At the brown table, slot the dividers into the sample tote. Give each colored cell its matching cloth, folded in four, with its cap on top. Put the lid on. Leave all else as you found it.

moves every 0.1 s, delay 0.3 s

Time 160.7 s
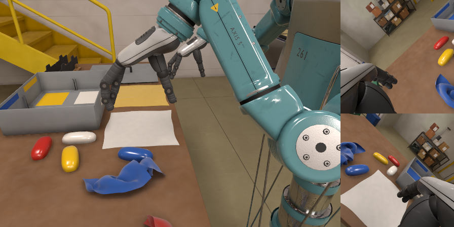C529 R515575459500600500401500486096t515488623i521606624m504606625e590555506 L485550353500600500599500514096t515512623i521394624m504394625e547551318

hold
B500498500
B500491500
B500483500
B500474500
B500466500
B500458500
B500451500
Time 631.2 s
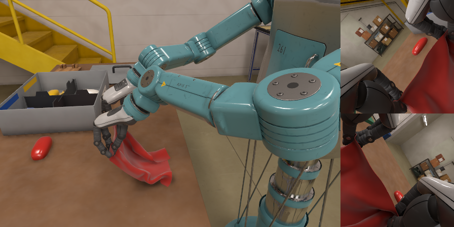C529 R454595411481597515408488463000t513539625i518550625m503547625e527554473 L460595371487599494599512490000t514458624i523451625m503454625e538538317

R488503498 L488502498
R491502498500500500500 L491502498
R493501499 L493501500
hold
R499500500
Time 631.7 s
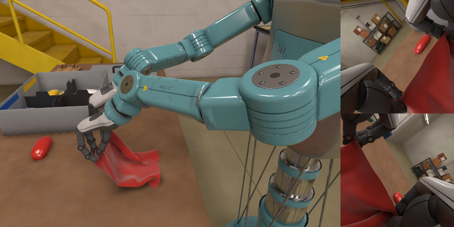C529 R446597410483597515408489463000t513539625i518550625m503547625e524550467 L451597370489599494599511490000t514458624i523451625m503454625e536537324

hold
hold
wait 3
R501500500 L501501499 B501500500
R503500499 L503501499 B503499500
R505500499 L505500499 B505498500
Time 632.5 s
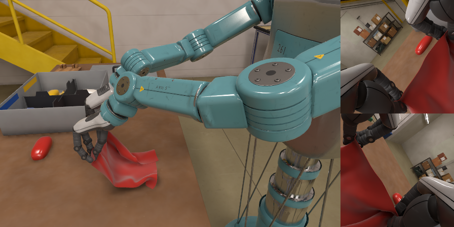C529 R444597409483597515408490463000t513539625i518550625m503547625e524550465 L449597370488599494599511490000t514458624i523451625m503454625e535537325

R507500499 L507500499 B507498500
R509501499 L509500499 B508497501
R511501498 L511500498 B510496501
R513500498 L512500498e503498488 B511496500
R513500499 L513501499 B512496500
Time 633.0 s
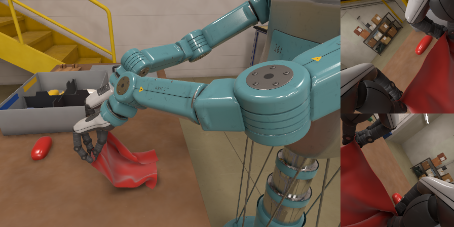C529 R444597409483597515408489463000t513539625i518550625m503547625e522551467 L449597370488599494599511490000t514458624i523451625m503454625e534538324

R514501498 L514500498500500499500 B513495501
R516500497 L516500497 B514494501
R516500498 L516500497 B515494501
R516500498 L516500498500501500500 B515495501
R516501497 L515500498 B515495500
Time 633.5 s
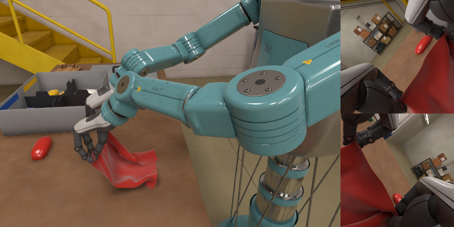C529 R444597409483597515408489462000t513539625i518550625m503547625e517553471 L449597370489599494599511490000t514458624i523451625m503454625e530538319

R516500497 L515500497 B514495500
R515500498500501500500 L515500498 B514495501
R514500499 L514500498 B513495501
R513500498 L513501498 B512495500
R512500498e501500503 L512501498 B510496500
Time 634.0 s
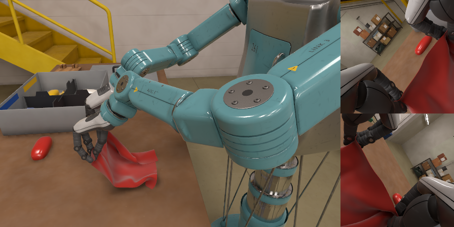C529 R444597409483597515408489462000t513539625i518550625m503547625e511556475 L449597370488599494599511489000t514458624i523451625m503454625e525539314

R510500499 L510500499 B509497501
R508500499 L508500498 B507498501
R506501498 L506500499 B505498500
R504500499 B503499500
L502499501
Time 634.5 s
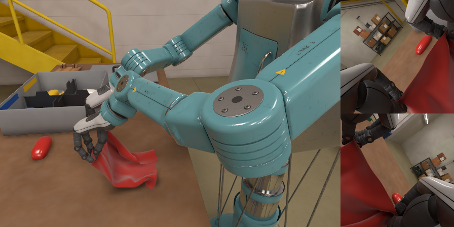C529 R444597410482597515408489463000t513539625i518550625m503547625e506558478 L449597370489599494599511490000t514458624i523451625m503454625e522540311

L501500500
hold
hold
hold
R499502500 L499502500
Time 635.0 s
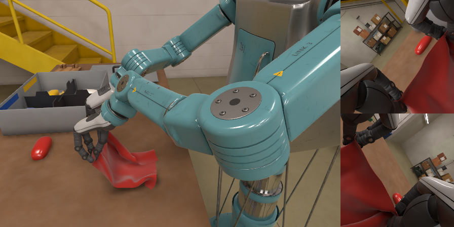C529 R444597409483597515408489463000t513539625i518550625m503547625e505558478 L450597370489599494599511490000t514458624i523451625m503454625e521540310

R497503499 L497503499
R495505499500501499500 L495505499500499499500
R493507499 L493507500
R491509499500502500500 L491509499500498499500
R490511499501502500500 L490511498
R488513498501502499500 L488513498500498499500
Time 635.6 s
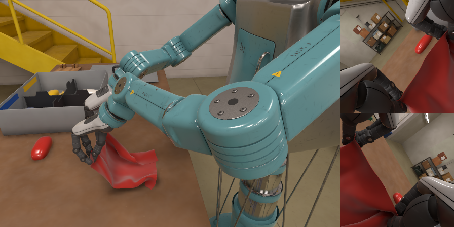C529 R443599409484597515407490464000t513539625i518550625m503547625e505558477 L448599370490599494599510491000t514458624i523451625m503454625e521541311

R487514497500502499500 L487514498500498499500
R486515497500502499500 L486514498500497499500
R486515498500503499500 L486515498
R487515498500503499500 L487516498500498499500
R487515498500503499500 L488516497499497499500
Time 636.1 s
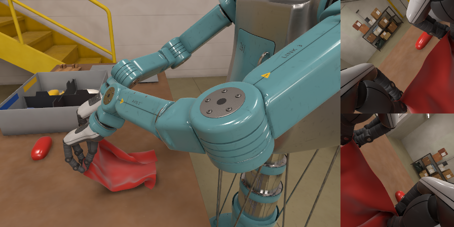C529 R437605408486598517406492467000t513539625i518550625m503547625e504558472 L442605369492599494600508494000t514458624i523451625m503454625e519543316

R488516498500502499500 L488516498500497499500
R489517498499503498500 L489517498500497499500
R490516499499503498500 L490516498500497499500
R491513499499502499500 L491513499500497499500
R493511499499502499500 L493511500500498499500
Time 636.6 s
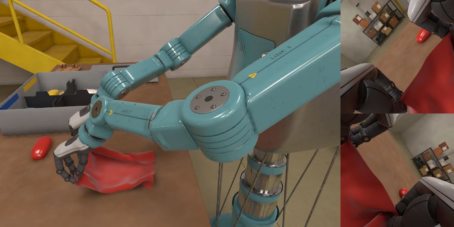C529 R430614407489598518404494471000t513539625i518550625m503547625e504558464 L436614368495600493600505499000t514458624i523451625m503454625e517545324

R494509499 L494509500499498499500
R495506499500502500500 L496507500499498500500
R497504498 L497505500
R499502499
hold
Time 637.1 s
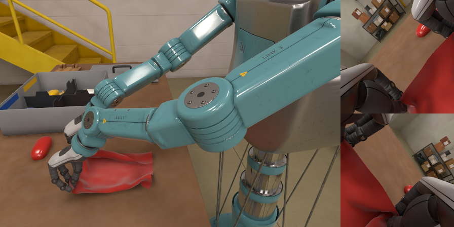C529 R426620407492598516403496474000t513539625i518550625m503547625e503556457 L432620367497600494600503502000t514458624i523451625m503454625e515547333

hold
R500500500501501499500
Lt503481493
Rt503511496i503495498m501502499 Lt502491496i497504498m501497499
Rt502493499i503513501m500516501 Lt501509500i498487501m500482501
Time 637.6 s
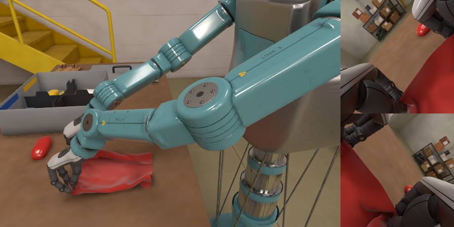C529 R425621407492598515403496475000t513539625i518550625m503547625e503556456 L431621367497600494600504502000t514458624i523451625m503454625e515548334

Rt501481500i502522501m501528502 Lt501522500i499477500m500471502
Rt501477500i500521500m501522500 Lt503524500i499475499m501477500
Rt500484500i500515499m501513499 Lt501517500m501487499
Ri500506499 Lt500507500i500493500
Rt500499500 Lt500501500
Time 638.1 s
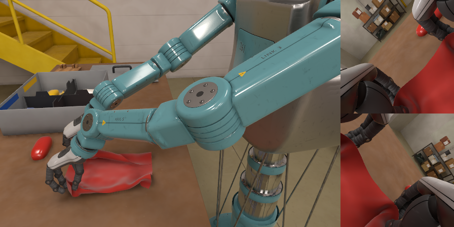C529 R425621407492599515403496475023t515529624i521566626m503568627e503556456 L431621367497600494600503503022t515471625i521436626m503432627e515548334

hold
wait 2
R500499499 L499500500
R498498499 L498500500
R497496499 L497498500
R497495499 L496496500
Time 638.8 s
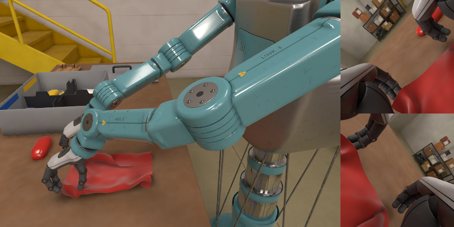C529 R425621407492599515403496475041t515519624i521575625m504575625e503556456 L431621367497600494600503503042t515481624i521425626m504425625e515548334

R497492499 L496493500
R497491498 L496491500
R498493498
hold
R500498499
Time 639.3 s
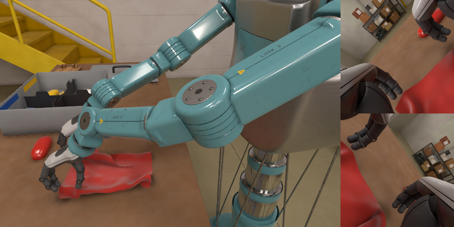C529 R424619407492598516403496475041t515519624i521575625m504575625e502555455 L430619367497600494600503502042t515481624i521425626m504425625e515547335

hold
hold
R500494500500502499500 L500495500498498500500
R500488501499502499500 L501489499e497493495
R501481501498502499500 L501482499499498501500e497490490
R502476502497502499500 L502479498499498501500
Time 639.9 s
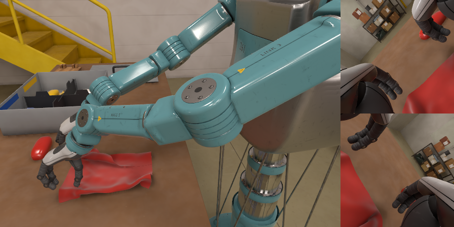C529 R423618407492598515403496475041t515519624i521575625m504575625e502554455 L429617367497600495600503502042t515481624i521425626m504425625e514546334

R504473504496503498500 L505474497500497500500
R508473508496503498500e496498523 L510473496501497500500
R517478512496503498500 L518477495501497500500
R525485515497502498500 L526484496501497499500
R529489517497503497500 L532489496501497498500
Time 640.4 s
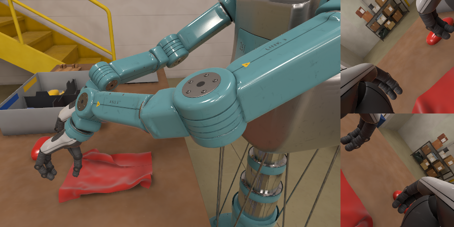C529 R425606408494599510402496479041t515519624i521575625m504575625e501554461 L431607366497600495600503506042t515481624i521425626m504425625e514542328

R531491518498503497500 L534491496501497498500
R531492518498503498500 L535492495501497499500e513498475
R531493517498503498500 L535492496502498499500
R528493515498502498500 L531493496501498498500
R523494513498502498500 L525495497501498498500
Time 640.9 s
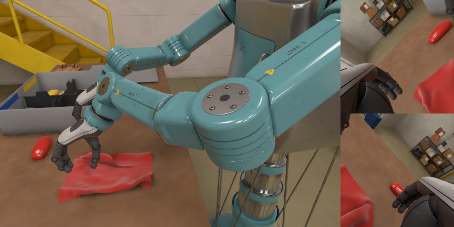C529 R439599415497600504401498483041t515519624i521575625m504575625e504557477 L446599364498600496599502511042t515481624i521425626m504425625e519541315

R517496510 L519497497
R512498507499501499500 L514497498501499499500
R506499504500501499500 L507498499
hold
hold
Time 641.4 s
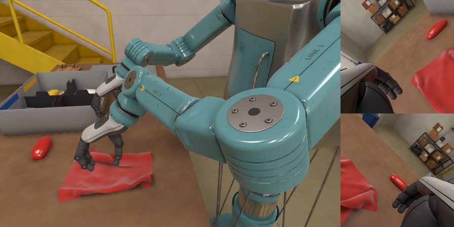C529 R451595422499600501401499487041t515519624i521575625m504575625e510561488 L459596362499600498599501514042t515481624i521425626m504425625e525541305

hold
hold
R502501498t500495500i500505500m500505500 L502501501t500495500i500505500m500505500
R503502497 L503502502501501500500
R505504496499500500500 L505503503503502500500t500495500i500506500m500505500
R506505494t500498500 L506504503504503500500t500496500i500506500m500505500
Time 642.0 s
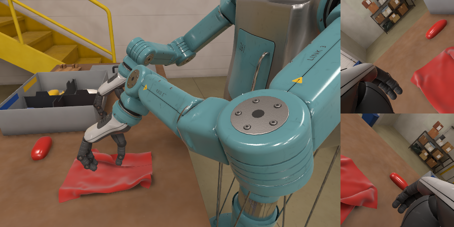C529 R452595422500600501401500488041t515519624i521575625m504575625e511561489 L460596362500600499599500515042t515481624i521425626m504425625e525541304

R507507492499500500500 L508505504504505500500t500496500i500506500m500505500
R509508491499499500500e502502498 L510506505505505500500i500506500m500505500
R511510490 L512507506506506499500t500496500i500506500m500505500
R512510489499500500500 L513507508507507499500t499496500i500506500m500505500
R514512486498500499500 L515509509508508500500t499496500i500506500m500505500
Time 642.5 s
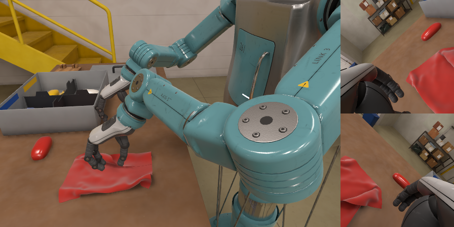C529 R454597420500600499401500488051t515514624i521580625m504580625e512563487 L463597363500600503599500510027t516475624i521434626m504433625e528542303

R515513485 L516510509508508500500t500496500i500506500m500505500
R515514485498499500500 L517510509509508500500t500496500i500506500m500505500e512502490
R516514484498499500500 L517510510509508500500t500496500i500507500m500505500
R515514484498500500500 L516510510509509500500t500495500m500505500
R514515484498500500500 L516511509509509500500t500495500m500505500
